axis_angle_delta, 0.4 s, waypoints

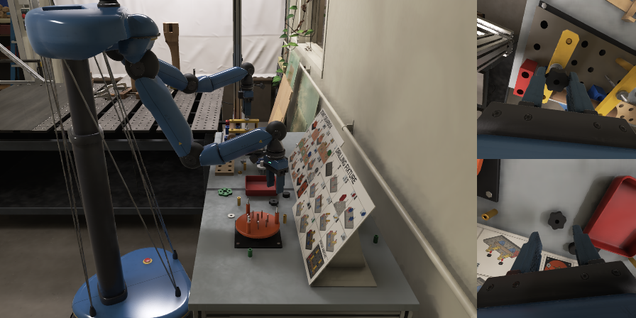R 485 -440 80, 2 -1 -100, -8 100 -1, 51. L 708 230 152, 0 0 -100, -23 -97 0, 35. Base. Camera -221 -1578 798, 40 82 -41, 90 -44 0

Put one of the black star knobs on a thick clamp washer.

right position: 0.0 0.0 0.0
left position: 0.0 0.0 -1.8; rotation: -0.19 -0.98 0.00 0.1; gripper: 2.5
base: 0.0 0.0 0.0
